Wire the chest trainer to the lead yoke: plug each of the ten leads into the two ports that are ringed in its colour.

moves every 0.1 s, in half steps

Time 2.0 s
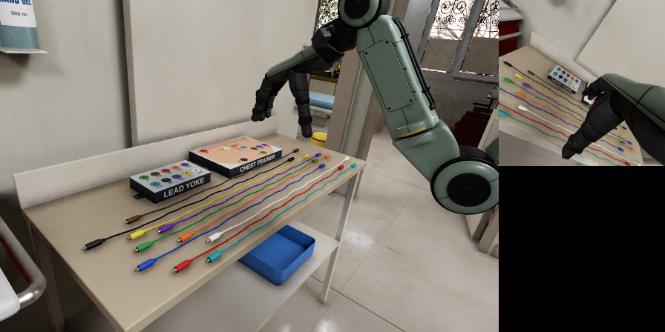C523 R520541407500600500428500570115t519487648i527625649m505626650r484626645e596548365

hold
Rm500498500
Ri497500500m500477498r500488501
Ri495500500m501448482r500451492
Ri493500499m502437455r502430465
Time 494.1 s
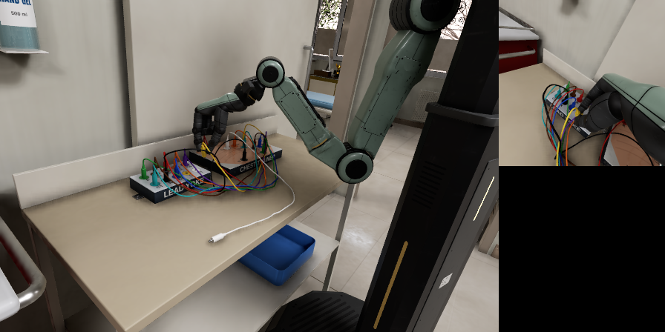C523 R475572441483595476410495543000t518544649i521569651m508554578r487551569e579576445

R490504535478548514500
R490506535480548516500i501491497
R490510533481548518500t503511497i502490497
R490512533483548521500t503512496i502489496m500500499r500501499
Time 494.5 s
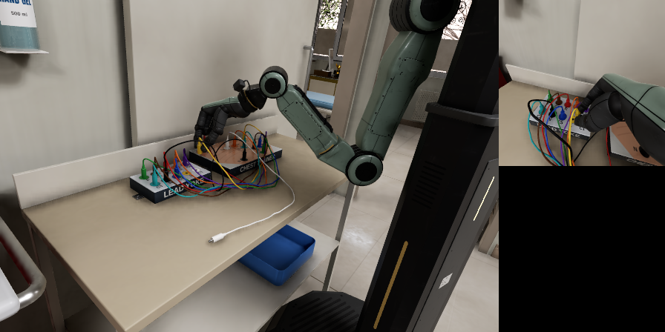C523 R472573449462588471432495573000t518543649i521569651m508554578r487551569e587577445

R489520528484546523500t503514496i502488496m500500498
R488534524489544522500t503515495i502487495
R486544515492536517500t503516495i502486495r500500499
R483548502495522511500
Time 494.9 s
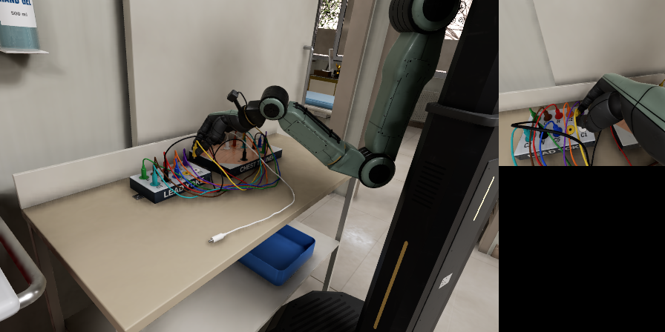C523 R468579455440577479460494591000t518544649i522569650m508554576r487552568e594577445

R485542494499510506500t503512497i501490497
R488528491t503509498i501493498
R492514492m500500501r500500501
hold
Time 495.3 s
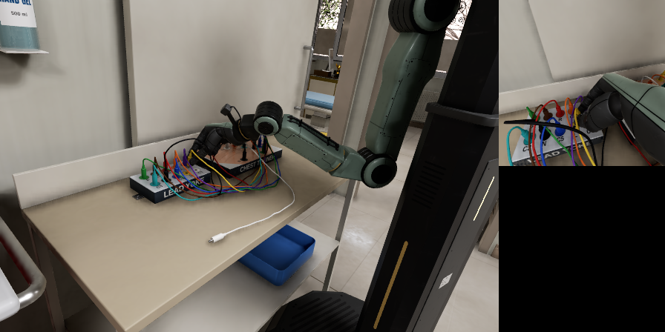C523 R465586453438576481464494593000t518543650i521569651m508554576r487552568e595577444

Rm500500502r500499502
hold
hold
R497500495493500494500
R492502490486502491500t502511497i501491498
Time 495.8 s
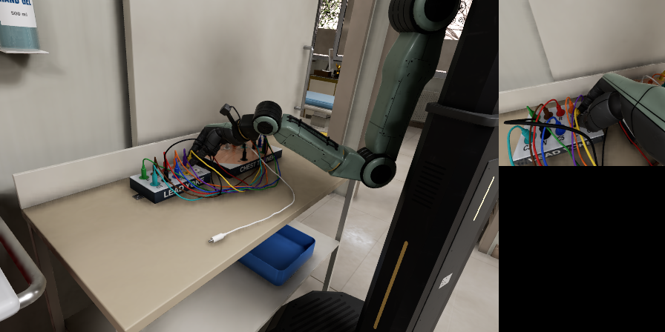C523 R465586453439576479464497593000t518543650i521569651m508554578r487551570e594577444

R488502489484502490500t502512496i501490497m500500499r500501499
R490502490488500491500i502490497
R495504493494500492500t503511497m500500498r500501498
R500504498i502490497
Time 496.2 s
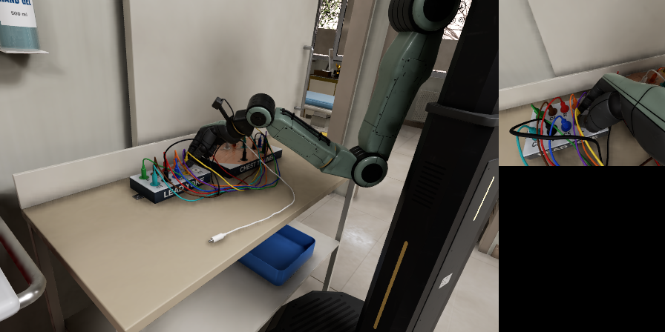C523 R463587450444578473465507593000t517544649i522569651m508554577r487552568e588577444

R502506500
R500508500
R500510500
R500510500
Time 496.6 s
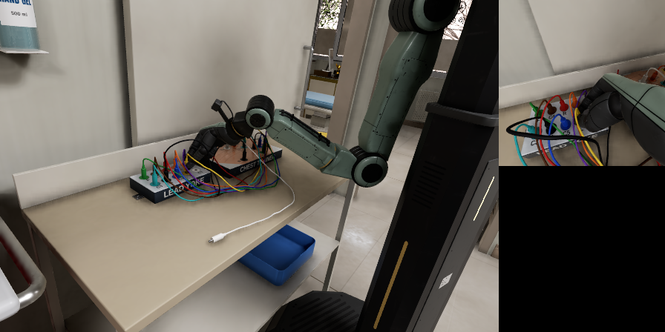C523 R463588450444578473465507593000t518544649i522569651m508554576r487552568e589577444

hold
R500506500t502513496i501488496
Rt502515496i501486496
Rt502516495i502485495
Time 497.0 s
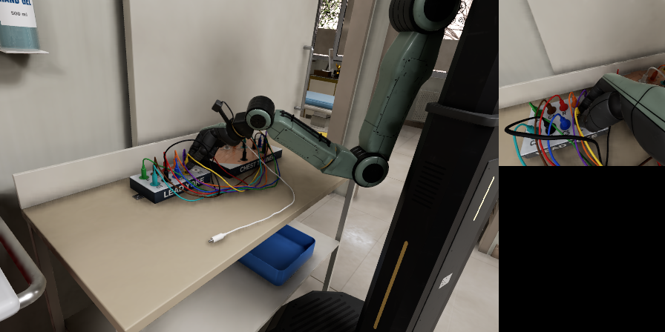C523 R463589450443578473465507593000t518544649i521569651m508554576r487552568e589577444

Rt503520493i503482493
R500508498500504500500t503522492i504479492
R500508498500508500500
R501510496500514498500t503522492
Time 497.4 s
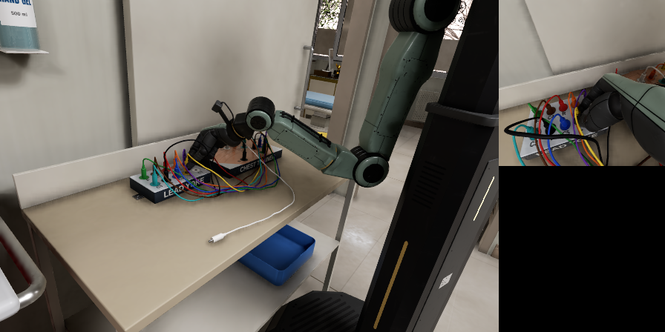C523 R464589450442578474468507594000t518545649i523568651m508553576r487552568e589577444

R499510496500518498500
R498510498500514500500
hold
hold
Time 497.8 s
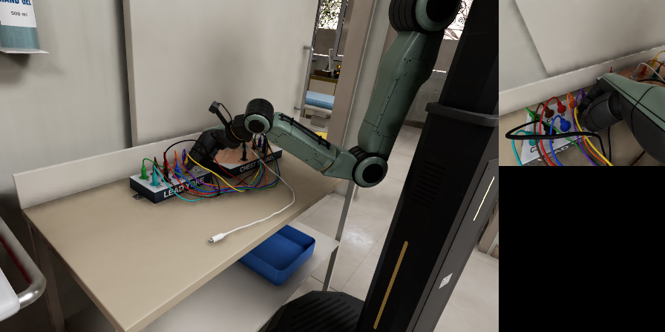C523 R464589450440577480477507597000t518545649i523569651m508553576r487552568e588577443

R498504500
R496498499
R496494499500500498500
R498492500t504520493i502480492m500501499
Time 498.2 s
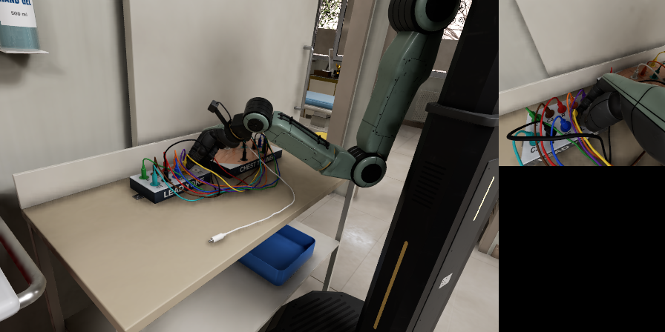C523 R463588450441578480477507597000t517551647i524563649m508553576r487552568e587577443

Rt503509498i500492497
R500496500t503504499i500496498
hold
Rt504507498i501493498
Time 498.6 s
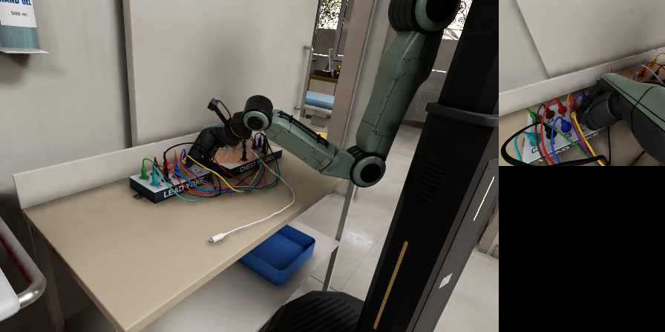C523 R463587450441578480477507597000t517550648i523564649m508554575r487552568e586577443

Rt503508497i501491497
Rt503509497
R500502500t503505499i500495498m500499503r500499502
R498504500502502498500t503497500i500502500m500499504r500499506
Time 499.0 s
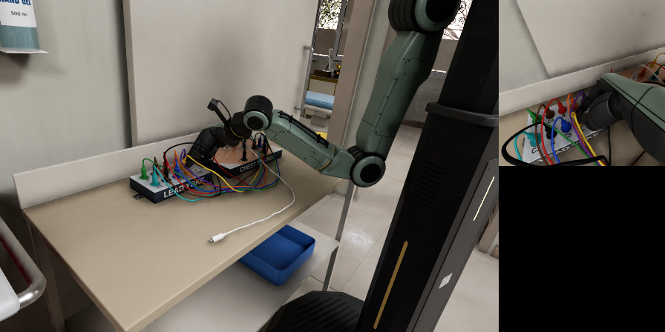C523 R463587450441578480477507597000t517550648i522564649m508554576r487551568e586577443

R497504497505502497500t502493501i499506501m500499512r500497511
R495504495504500499500t502493501i499506501m500499507r500497508
R495506495504500499500t501494501r500499506
R495504497506500499500m500500503
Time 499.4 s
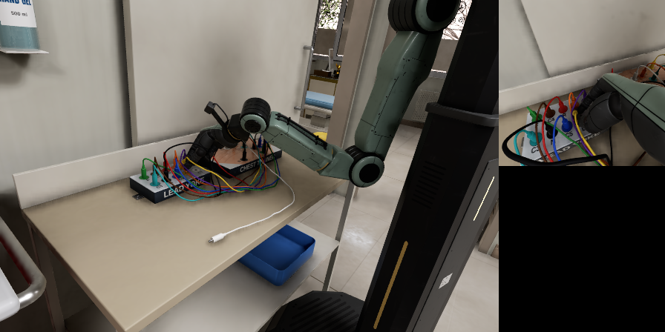C523 R462589449442579483478504597000t519543649i521570650m508553585r487548578e585576443

R494500501506500499500t501497500
R493500503504500499500
R495500503502500498500m500500502
R495498503502500498500
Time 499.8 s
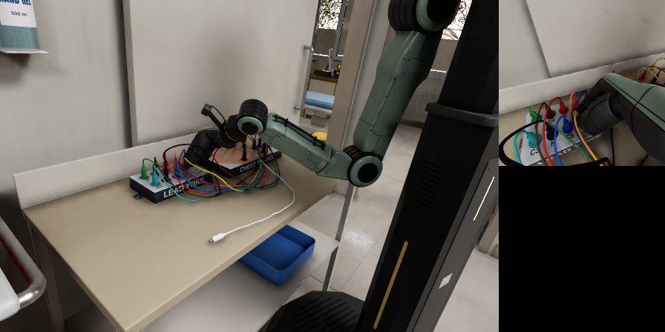C523 R461589450442580486478501597001t519541648i521570651m508553588r487549580e583576442

R498498502502500498500t501500501
hold
Rt501501500
hold
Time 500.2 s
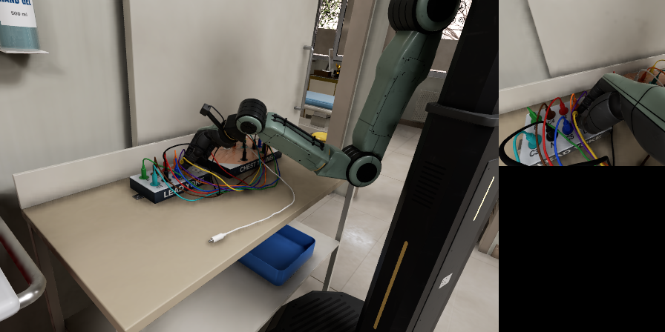C523 R461589450443581487478500597001t520541649i521570651m508552589r487549580e583576442

R500500500502500500500t500501500
R503498497510500502500t500501500
R506498491518500504500
R507498489521500505500t500501500
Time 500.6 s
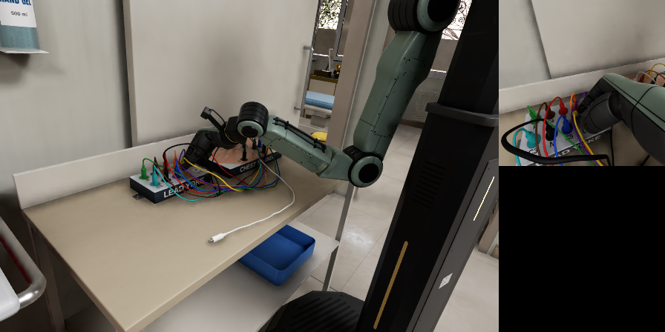C523 R461588450442581493478493597001t520542649i521570651m508553589r487549580e584576442

R507498487523500505500
R507498489521500505500
R504500493519500504500t500501499
R503500497511500505500
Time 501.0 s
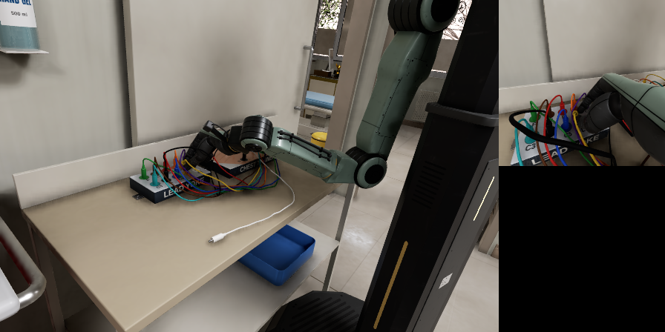C523 R463588448439579505478478595000t520542649i521571651m508553589r487549580e586577441

hold
R500500500500500500500i500499499
hold
hold
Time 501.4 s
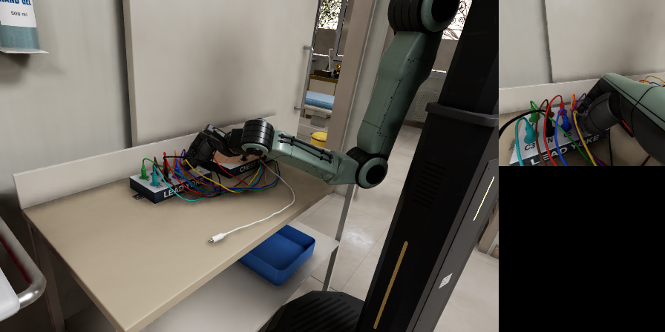C523 R463588448438578507479474594000t519543648i521570650m508553590r487549580e587577441

Rt501500500
Rt500502499i500498499r500500499
Rt501506498i501494498m500500496r500500497
Ri501495499r500500496
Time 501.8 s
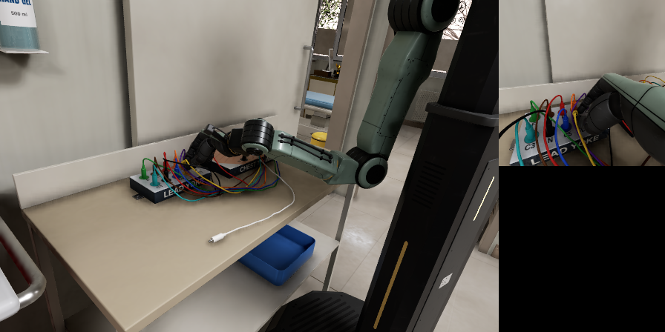C523 R463588448438578507479474594000t520544647i522568649m508553589r487549579e587577441

Ri501496499m500500496
Rt500501500i500499500m500500496r500500497
Rm500500496r500500497
Rm500500496r500500497
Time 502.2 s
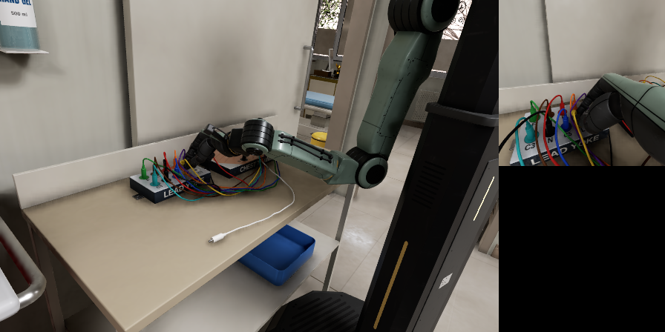C523 R463588448438578507479474594000t520547647i522565649m508553583r487549574e587577441

Rm500500496r500500497
Rr500501497
Rt500499500i500501500m500500499
Rt500499501m500500501r500501500
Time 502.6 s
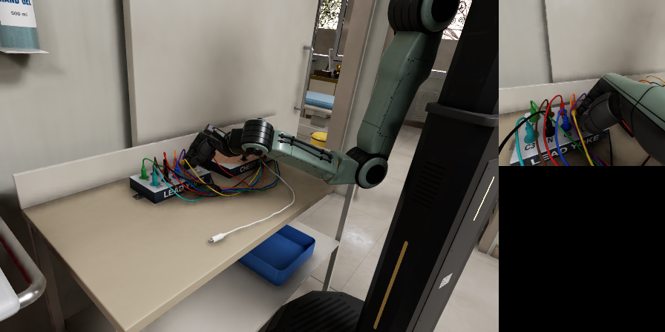C523 R463588448438578507479474594000t520547647i522565649m508553579r487550571e587577441

R503500503498500500500m500500502r500500501
R507500506496500499500r500500502
R510500510494500499500
R511498513492500498500m500500501
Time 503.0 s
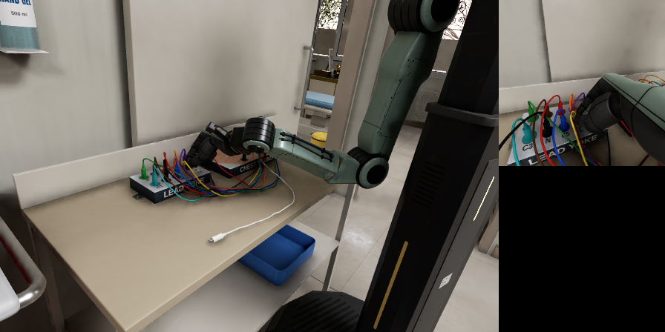C523 R464588449438579505478477595000t520546648i522566649m508553581r487550572e588577442

R513498515492500498500t500496501i499504502m500500505r500499504
R514498518492500498500m500500504r500499507
R518496519492500498500r500499506
R520490521492500498500m500500503
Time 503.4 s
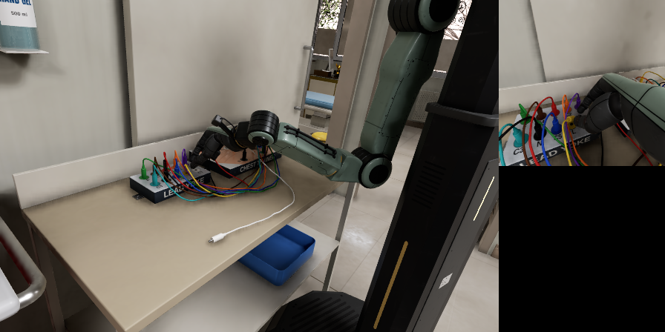C523 R467587452439580500478483596000t519543649i521570651m508553585r487549579e591577443

R522478521494492492500
R524464522495482485500m500500503
R517468514497484487500m500500502
hold
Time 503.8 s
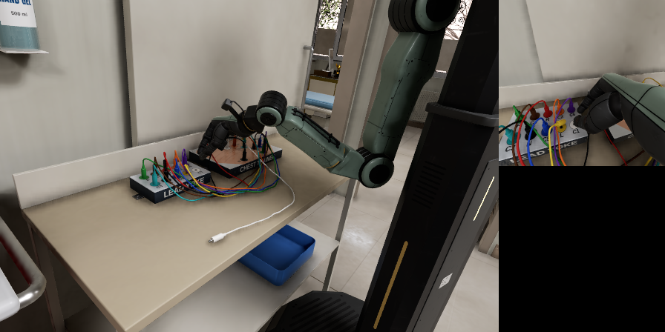C523 R472581456446584491468490594000t519542649i521570651m508553589r487548579e593577444

R500498500
hold
hold
R500500500501496496500t500497500i500503500
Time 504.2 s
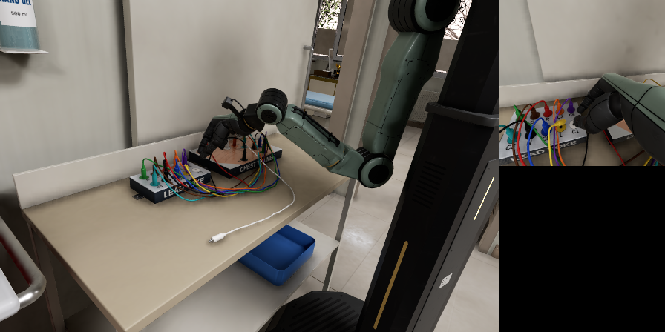C523 R472581456447584491468490594000t519542649i521570651m508553589r487548579e592577444

R498498502502490492500t500496500
R495498503503480486500
R495498503506470481500
R493496503512462476500
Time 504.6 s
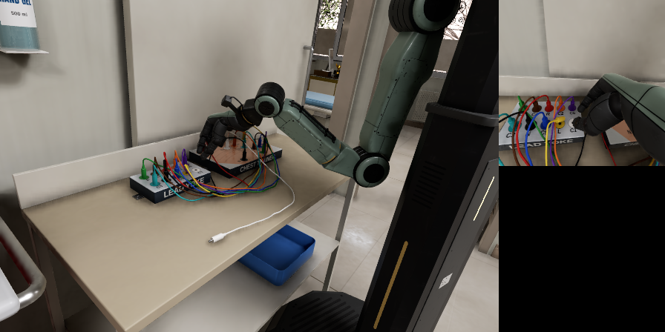C523 R472581456457589486453491588005t519538649i521573651m508553589r487548579e589577444

R491496502515454473500
R492498500517450471500
R490498498521448472500
R491498496524448475500
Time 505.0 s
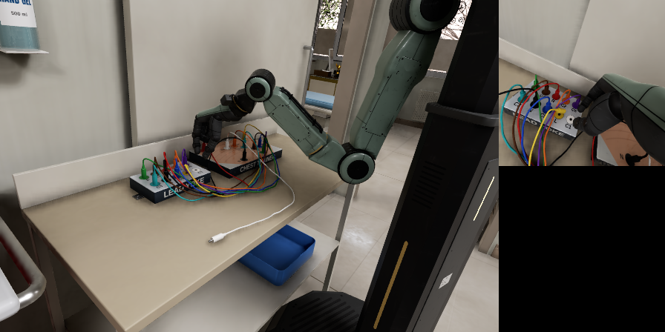C523 R471581456483598488423494563006t519538649i521573651m508553589r487548579e579575445

R493500496527448480500
R493504496529448482500
R493506494530448484500
R493510494531448489500
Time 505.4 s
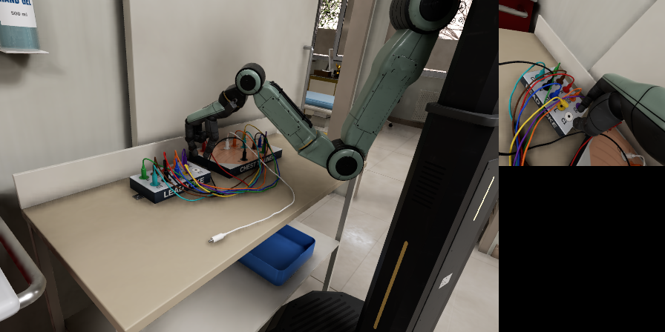C523 R470582456499600507404497527006t519538649i521573651m508553589r487548579e572574446

R493516494531448491500
R492522498526458494500
R492526500519470498500
R486528499511482498500
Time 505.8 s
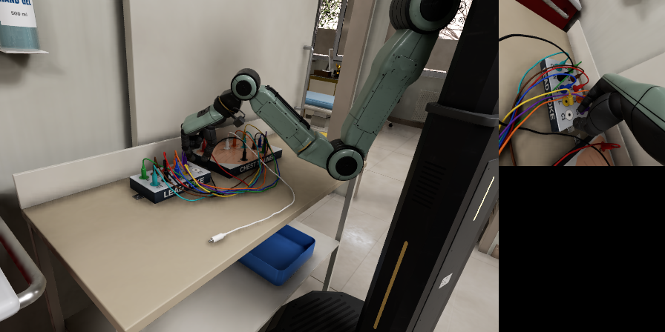C523 R468586456499596526400500494006t519538649i521573651m508553589r487548579e572574446

R478524499
R474516496
R478508491500500502500
R481502485
